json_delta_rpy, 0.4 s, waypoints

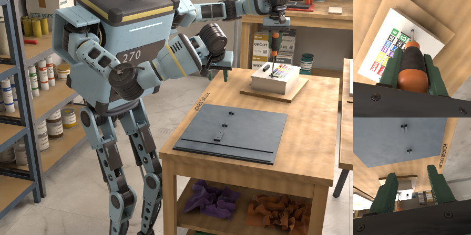R 488 10 1102, -27 49 -83, -87 -49 0, 44. L 393 521 1085, 1 0 -100, -82 -57 -1, 29. Base. Camera 1456 -1218 1678, -62 65 -43, 73 69 -1

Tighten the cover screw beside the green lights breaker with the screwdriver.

{"right": {"position": {"x": 0.7, "y": 0.4, "z": -0.2}}, "left": {"position": {"x": 2.9, "y": -0.5, "z": -4.0}, "rotation": {"roll": 0.3, "pitch": 0.5, "yaw": -50.8}, "grip": 0.00}}
